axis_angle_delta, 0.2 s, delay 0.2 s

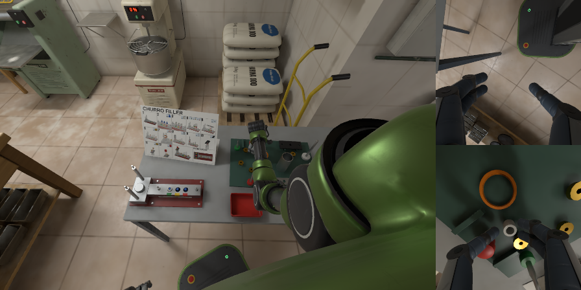R 527 -503 860, -4 8 -100, -48 87 9, 30, tips 0 -24 145, 12 23 147, -12 23 146. L 139 216 898, 27 -2 -96, -96 7 -27, 70, tips 0 44 145, 12 -43 147, -12 -43 147. Base. Head -28 54. Camera 96 -35 1736, 51 -27 -81, -47 -88 0

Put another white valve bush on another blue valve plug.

right position: 0.0 0.0 0.0; gripper: 1.8; thumb: 0.0 0.6 0.0; index: 0.0 -0.8 0.0; middle: 0.0 -0.8 0.0
left position: 0.0 0.0 0.0; rotation: -0.74 0.67 -0.03 0.1; gripper: 7.0; thumb: 0.0 0.0 0.0; index: 0.0 0.0 0.0; middle: 0.0 0.0 0.0
base: 0.0 0.0 0.0
